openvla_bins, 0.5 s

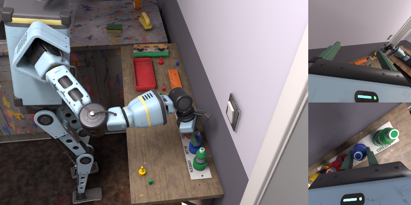R 166 144 1208, 35 75 57, -23 65 -72, 37. L -74 -602 1524, 83 45 -33, -53 46 -71, 110. Base. Camera 1898, 0 -74 -68

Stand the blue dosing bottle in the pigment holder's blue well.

128 130 130 128 127 129 121 128 128 128 128 128 128 255 128 128 128
